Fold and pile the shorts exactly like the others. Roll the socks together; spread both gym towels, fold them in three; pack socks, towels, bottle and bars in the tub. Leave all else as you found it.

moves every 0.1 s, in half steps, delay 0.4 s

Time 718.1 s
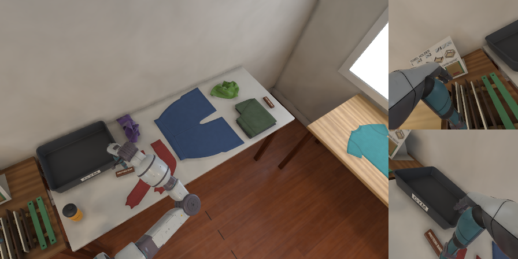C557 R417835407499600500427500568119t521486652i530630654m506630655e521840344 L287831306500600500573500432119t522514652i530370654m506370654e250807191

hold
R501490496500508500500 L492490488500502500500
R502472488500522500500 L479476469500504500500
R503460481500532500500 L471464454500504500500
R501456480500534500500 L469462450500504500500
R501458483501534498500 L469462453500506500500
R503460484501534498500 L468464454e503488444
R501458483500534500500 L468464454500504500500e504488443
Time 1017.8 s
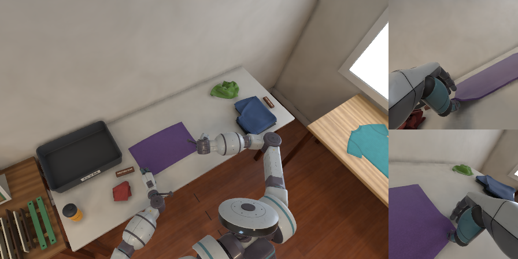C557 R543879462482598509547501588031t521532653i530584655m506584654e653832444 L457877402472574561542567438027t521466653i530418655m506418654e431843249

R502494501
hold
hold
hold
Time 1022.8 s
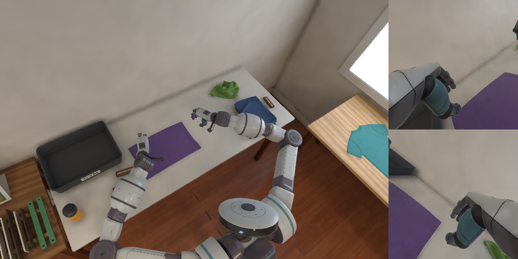C557 R536836484482597519433474569045t521526653i530591655m506591654e676814439 L455836434495590543530542414044t521474653i530409655m506410655e428818281

B501479500
B501477500
B501474500
B501472500
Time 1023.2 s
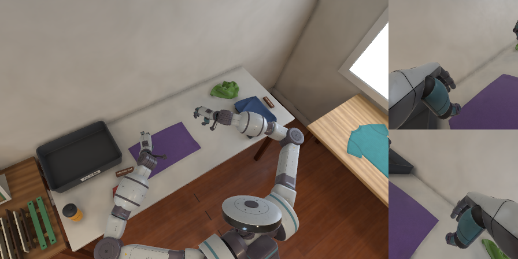C557 R541836487482597518433474569045t521526653i530591655m506591654e680814442 L459836437495590543530542414044t521474653i530409655m506410655e432818284

B501469500
B502467500
B502465500
B502464500
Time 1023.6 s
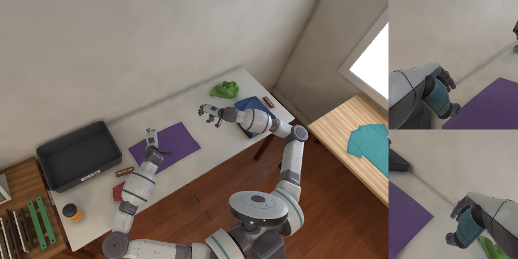C557 R549836493482597519433474569045t521526653i530591655m506591654e688814448 L468836444495590543530542414044t521474653i530409655m506410655e440818290

B502463500
B502462500
B502461500
B502460500
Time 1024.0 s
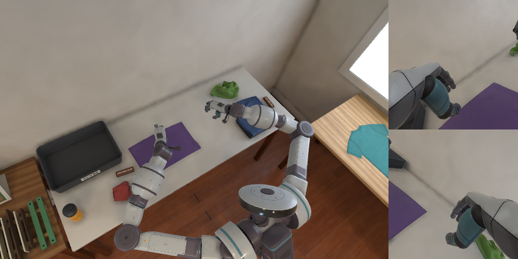C557 R561836502482597518433474569045t521526653i530591655m506591654e699814456 L479836452495590543530542414044t521474653i530409655m506410655e451818298

B502460501
B502460501
B502460500
B502460500
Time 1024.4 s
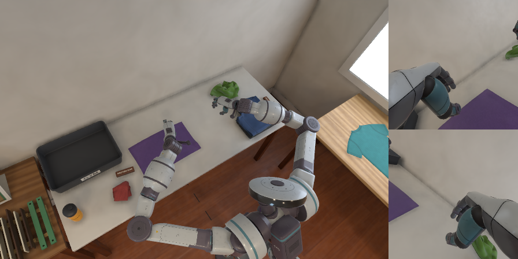C557 R574836512482597518433474569045t521526653i530591655m506591654e712814466 L492835462495590543530542414044t521474653i530409655m506410655e464818308

B502461500
B502462500
B502463500
B502464500
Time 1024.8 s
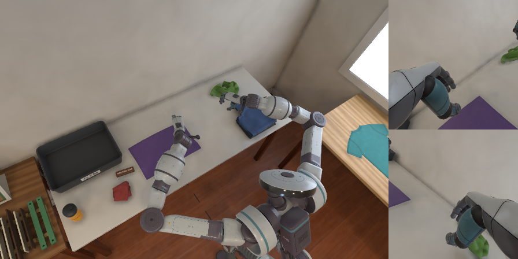C557 R588836522482597518433474569045t521526653i530591655m506591654e726814476 L506835472495590543530542414044t521474653i530409655m506410655e478818318

B501466500
B501468500
B501470500
B502472500
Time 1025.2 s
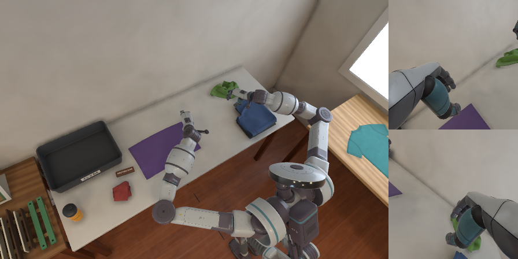C557 R601836532482597518433474569045t521526653i530591655m506591654e739814486 L519835482495590543530542414044t521474653i530409655m506410655e491818327

B502474500
B501476500
B501479500
B501482500
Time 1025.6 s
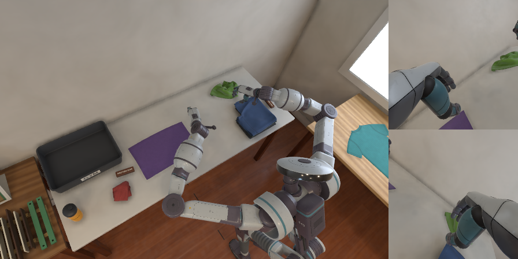C557 R612836540482597518433474569045t521526653i530591655m506591654e750814495 L530835490495590543530542414044t521474653i530409655m506410655e502818336

B501486500
B500489500
B500491500
B500494500
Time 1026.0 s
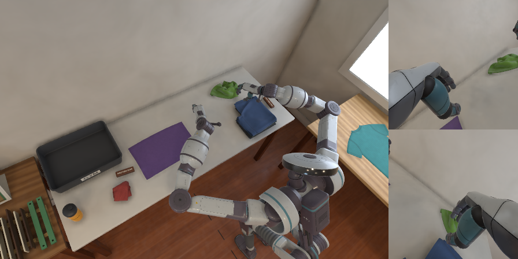C557 R620836546482597518433474569045t521526653i530591655m506591654e759814501 L538835496495590542530542414044t521474653i530409655m506410655e510818342

hold
hold
R498500499
hold
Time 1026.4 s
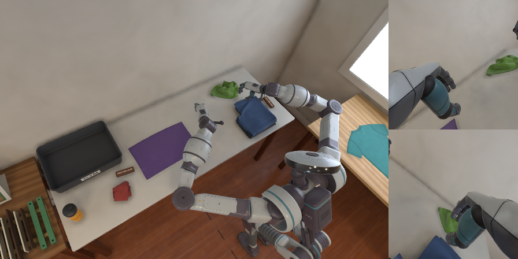C557 R623836548482597518433474569045t521526653i530591655m506591654e763814504 L541835498495590542530542414044t521474653i530409655m506410655e515818345

hold
hold
hold
hold
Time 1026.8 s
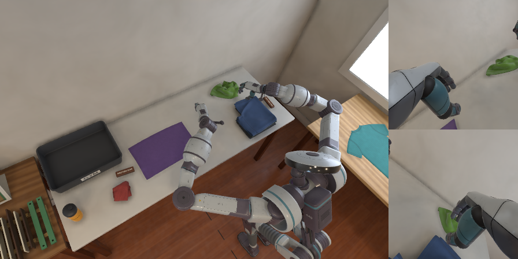C557 R623836548482597518433474569045t521526653i530591655m506591654e763814504 L541836498495590543530542414044t521474653i530409655m506410655e515818345

R502510510502500501500t500502500i500498500m500499500 L510512525503504500500t500499500i500502500m500502500
R506518521503500503500t500505500i500495500m500496500 L521522552506508502500t500495500i500505500m500505500
R508526528505500504500i500495500 L527530567507510504500t500498500i500502500m500501500
R508526525505498504500t500501500i500499500m500501500 L527530567507510504500t501490499i500506499m500503499
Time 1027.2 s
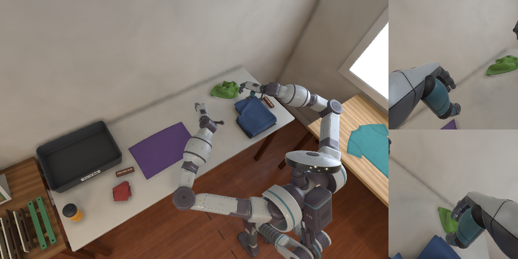C557 R623836548482597518433474569045t521526653i530591655m506591654e763814504 L542835499495590543530542414044t521474653i530409655m506410655e515818345

R507524522505498504500t500505499i500497499m500499500 L526528562509510502500t500499500i500502500m500502500e511518549
R506520521505500504500t500500501i500499500 L526526559509510502500t500498500i500503500m500502500
R507522522503500505500t500501500i500498500m500499500 L526528562509510502500t500492498i500507498m500504499
R508522525503498505500t501506499i500495500m500498500 L526530565507510504500t500501500i500499500m500501500
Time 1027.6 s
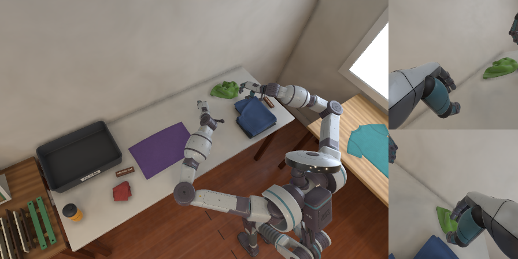C557 R624840553480596521433472569036t521530653i530586655m506587654e765816504 L546840510496589546524546414038t521471653i530413655m506412655e516821353

R506524526505498504500t500501500i500501500m500501500 L525528563507510504500t500503501i500497501
R506524524505500504500t500498500i500502500m500499500 L526528562509512502500m500498501
R507522522505500504500 L526528562509512502500i500499500e519520548
R506520524505500504500 L526528562509510502500e522518551
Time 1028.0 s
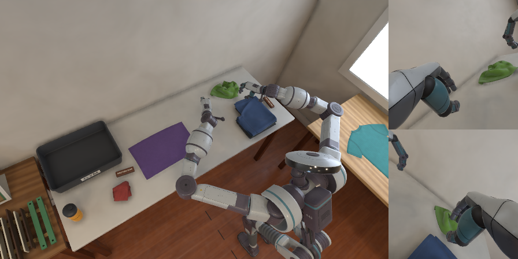C557 R626844557477595523434468567034t521531653i530585654m506587654e767819503 L551846523498586551517550415026t522464652i530419653m506416654e519826364

R506524524503500505500 L526526562509510502500e524520549
R506524524503498505500 L525528563509510502500e527522552
R507524522505498504500 L525528563509510502500e528520553
R506522524505500504500 L525528563509510502500
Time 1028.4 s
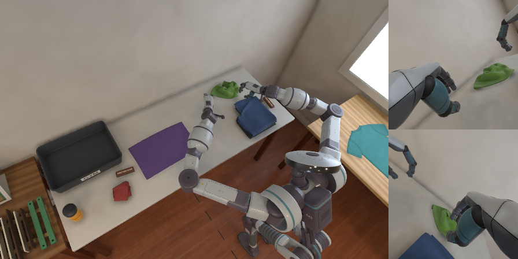C557 R627849563475593526434464566034t521531653i530585654m506586654e769822502 L557851537501583555509555417034t521469653i530415655m506415655e523830375

R508522525506500505500 L526528562507510504500
R506522524 L526528562507510504500
R507524522505500504500 L528526563509510502500
R506522524505498504500e505506497 L526528562509510502500
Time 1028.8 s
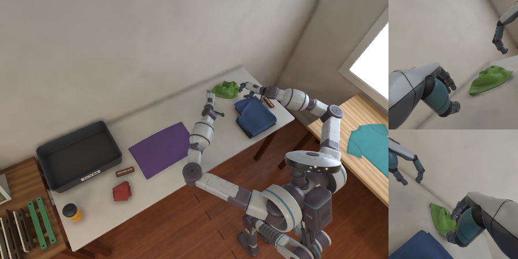C557 R628854568472592528435460564035t521531653i530585654m506586654e770824501 L563857551504580560502560420034t521469653i530415654m506415655e528834386

R508524525505498504500e505506497 L525528563509510502500
R507520522503500505500e505508497 L523524559509508502500
R505516512 L516514537
R502504504502500501500 L505506512502502501500
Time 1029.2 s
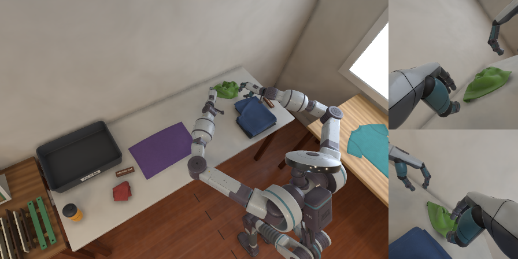C557 R629858573469590531436456563035t521531653i530585654m506586654e771827501 L568863564507577563494564423034t521469653i530415654m506415655e535836398

hold
hold
hold
hold
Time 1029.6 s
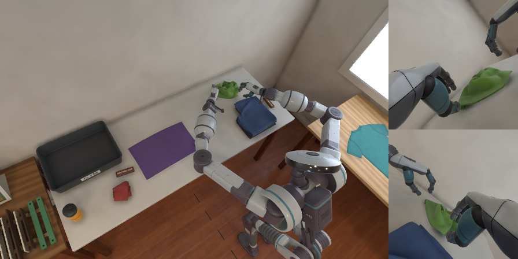C557 R630862577466589532437454562035t521531653i530585654m506586654e772828500 L572867575509574566490567426034t521469653i530415654m506415655e543835408

L502500501
L503500500
hold
hold
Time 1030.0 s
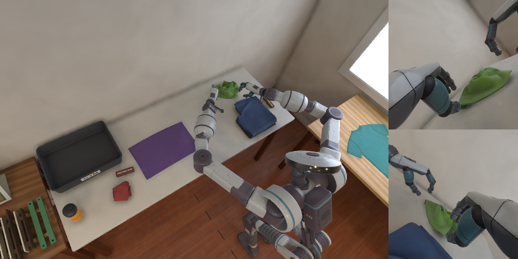C557 R630862577466588533437453561035t521531653i530585654m506586654e772828500 L572867574509574566489567427034t521469653i530415654m506415655e543835408

hold
R495514506498486499500 L507510511494504500500
R490526512498472496500 L510516519489508501500
R490530515498468499500 L508514525486510504500
R491528516498468499500e482490508 L505516522486508504500e559372561
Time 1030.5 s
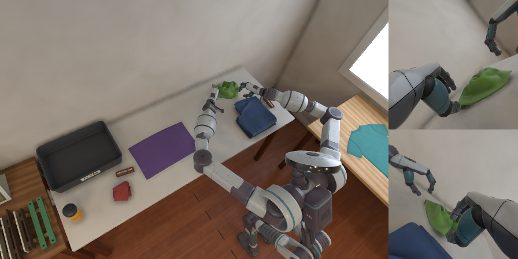C557 R630862577466588533437453561035t521531653i530585654m506586654e772828500 L572867574509574566489567427034t521469653i530415654m506415655e543835408

R491526516498470499500e477508509 L502510520486508504500e568400558
R488524514497472497500e472528508 L503514518486508504500e574426555
R487526512497472497500e467546508 L503512521486508504500e575450554
R488530514497468497500e458554509 L507518522486508504500e575476551
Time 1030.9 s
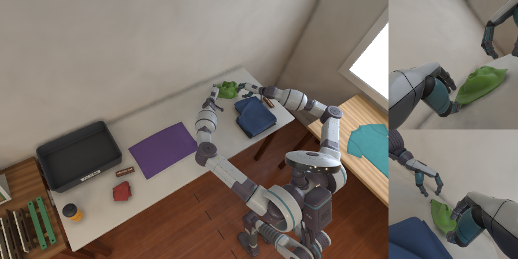C557 R628866578464589526427455551035t521531653i530585654m506586654e770826501 L574871578512578561485562423034t521469653i530415654m506415655e548818416

R491528511498474499500 L507518516489506504500e554494535
R493522505 L505514510e524506518
R498518499 L500514500e499516502
R500516497 L500514497e493516496
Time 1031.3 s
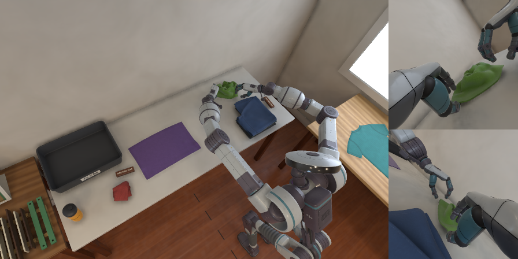C557 R625871581461590517417457535035t521531653i530585654m506586654e764831503 L574873581514583553479555419034t521469653i530415654m506415655e563802428

R500512500 L498508499e494510498
Le499506502
hold
Rt500499501 Lt500502500
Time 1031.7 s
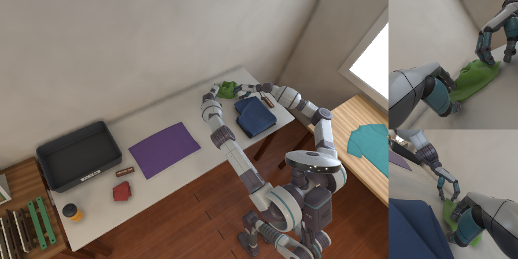C557 R624877582459591511413458525035t521531653i530585654m506586654e760837504 L576877584514586548476551417034t522469653i530415654m506415655e570803433

Rt500498501 Lt500501500m500501500
R499506502t500501500i500497500m500497500 L502504504497500500500t500497500i500503500m500504500
R496502502502500501500t500504500i500496500m500496500 L502500507493500502500i500504500m500505500e522490514
R493500502i500496500m500496500 L503498508492500503500t500497500i500504500m500505500e522492514
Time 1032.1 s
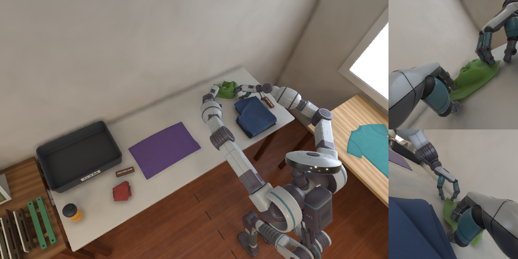C557 R624877582459591512413458525033t522532653i530585654m506586654e760837504 L575877583514586549476551417033t521468653i530415654m506415655e569804432

R493500502500500503500i500496500m500496500 L502498507493500502500t500497500i500504500m500505500
R494498500t500503500i500496500m500496500 L502496507496500502500t500497500i500504500m500505500
R494502500t500503500i500496500m500496500 L503500505496500502500t500497500i500504500m500505500
R496500502500500503500t500503500i500496500m500496500 L500502506500498500500t500497500i500504500m500505500e500508500
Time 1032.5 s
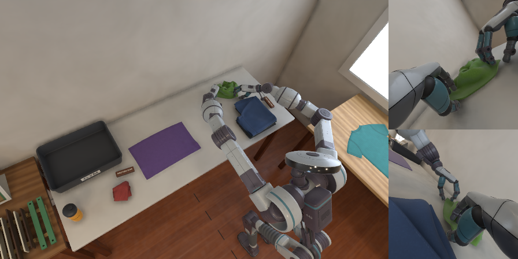C557 R624878582459590512413457525028t522534653i530582654m506583654e760838504 L575878584513588546475548416027t521465653i530418654m506419655e571803434

R496500502502500504500t500503500i500496500m500496500 L502502504505500497500t500497500i500505500m500505500e479522490
R496498502502500507500t500503500i500495500m500496500 L499502502511500496500t500496500i500505500m500506500e463530482
R494498500502500510500t499504500i500495500m500496500 L500500500515500495500t500496500i500505500m500506500
R497500500505500512500i500495500m500496500 L500500500521500494500t500496500i500505500m500506499
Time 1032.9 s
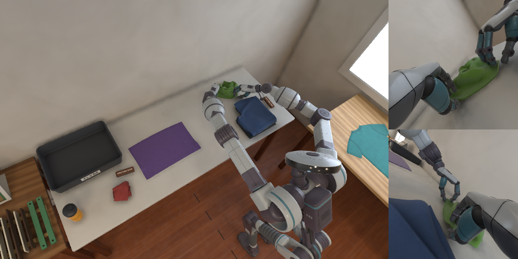C557 R622877582458590512414456525020t522538653i530578654m506578654e759838504 L576877585512590543475544414018t522462653i530423654m506425655e575803436

R500500500505500515500t500504500i500495500m500496500 L500502500524500494500t500496500i500505500m500506499
R499500502504500511500t500504500i500495500m500495500 L496502499519500493500t500496500i500505500m500505500
Rt500504500i500495500m500495500 Lt499496500i500505500m500504500
R500500500t500504500i500494500m500495500 L499498502504500498500t499496500i500506500m500503500
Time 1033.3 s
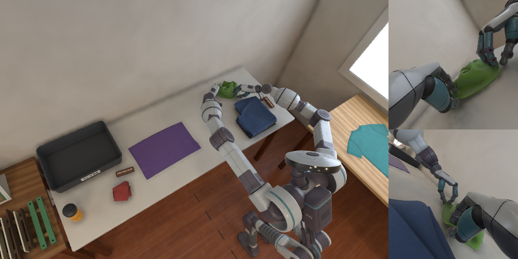C557 R621877583453587513416451524010t521542653i530572655m506573654e759841503 L576877586515585550476552418007t522458653i530429655m506432655e569808433

Rt500506500i500493499m500495500 Lt500496500i500506499
Rt500505500m500495500 Lt500495500
Rt500505499m500497500 Lt500494500
Rt501516495i499488496m500495497 Lt500493500
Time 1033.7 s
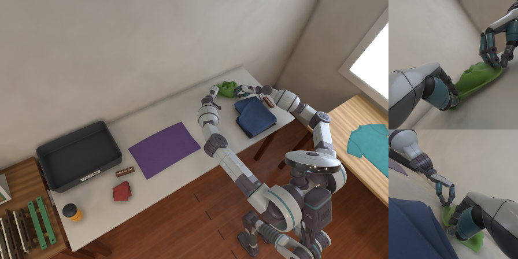C557 R621877583448584515419446523003t521544654i530567655m506568655e760845502 L576877586517579559478561424000t521453653i530435655m506438655e561818428

Rt502526491i499482493m500491495 Lt501492498i500504499m500502499
Rt503532487i498478490m501489494 Lt502483493i499512495m500506497
Rt503532488i498478491m501490495 Lt503474489i499519492m501509496
Lt504472488i498521491m501508496
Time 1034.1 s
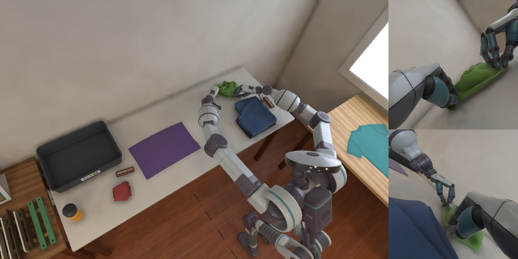C557 R621877583448584515419445523002t521543655i530566656m506565656e760845502 L576877586517579559478562424000t521451654i530437655m506438655e561819428

Li496519492
L498500499i493515493
L498498499
L498498499
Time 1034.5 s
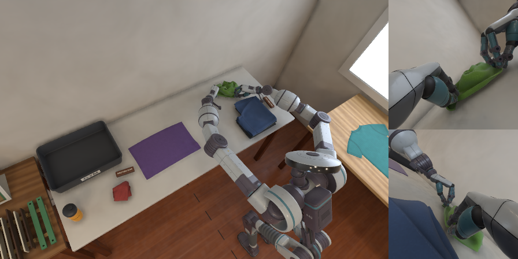C557 R621877583448584515419445523000t520545654i532563655m506564655e760845502 L576877586517579559478562424000t521447653i535439654m506441654e561819428

Li493511495
hold
Lt504476490i495513494
Li499517493
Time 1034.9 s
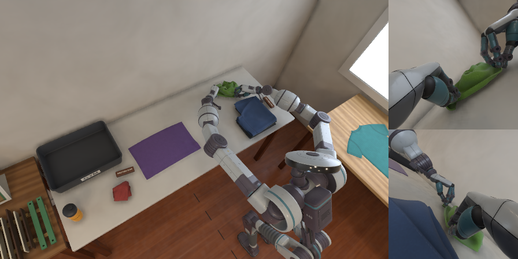C557 R621877583448584515419445523000t519544654i530563655m505564655e760845502 L576877586517579559478562424000t521446653i535444653m507441654e561819427

R499494502 L500494500
R499484502 L500484500
R499474502 L498474499
R497470500 L498470499
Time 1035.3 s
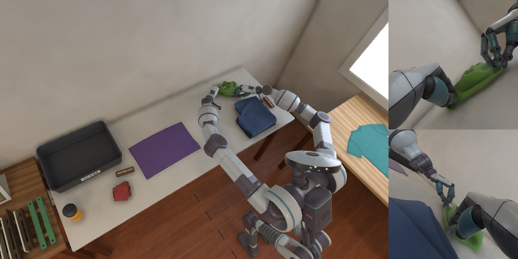C557 R621877583448584515419445523000t519544654i530563655m505564655e760845502 L576877586517579559478562424000t517446652i527439654m506439655e561819427

R497470500 L498470499
R497472503 L500470500
R497472503 L498472499
R496470502e499482504 L498472499
